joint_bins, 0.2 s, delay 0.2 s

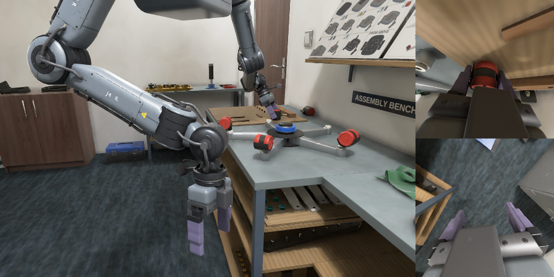R joints -42 12 -4 111 2 -67 22, 171 -295 -12, 4 -11 -99, -21 -97 10, 94. L joints 11 24 117 52 -49 -83 108, 147 716 33, 50 -6 -87, 12 99 0, 59. Torso joints 544. Base. Camera 360 -740 363, -37 88 -30, 92 38 -3

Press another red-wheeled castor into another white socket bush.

128 128 127 127 128 128 128 255 139 131 136 141 105 109 134 133 129 128 128 128
